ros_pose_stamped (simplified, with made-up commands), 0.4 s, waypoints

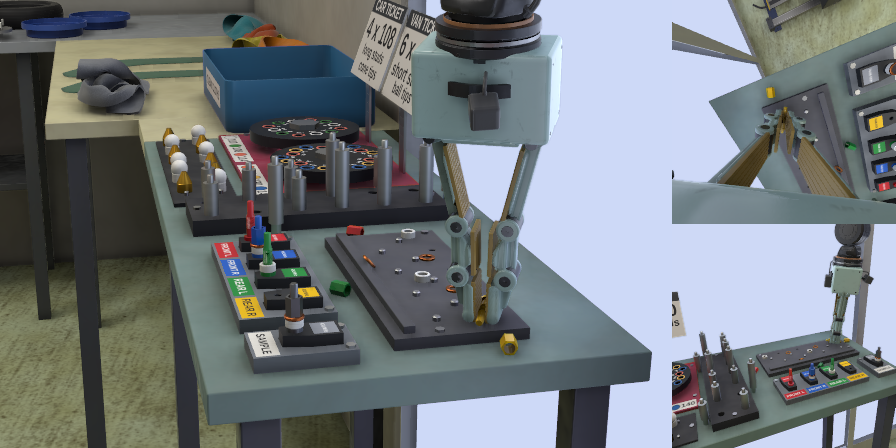R 522 -575 836, 9 -5 -99, 49 87 0, 8. Camera -410 -229 1208, 93 -20 -29, -21 -98 0
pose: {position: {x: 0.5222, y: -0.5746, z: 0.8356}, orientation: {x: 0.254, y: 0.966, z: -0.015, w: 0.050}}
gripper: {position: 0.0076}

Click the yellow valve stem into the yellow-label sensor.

pose: {position: {x: 0.5218, y: -0.5724, z: 0.8396}, orientation: {x: 0.250, y: 0.967, z: -0.010, w: 0.044}}
gripper: {position: 0.0004}
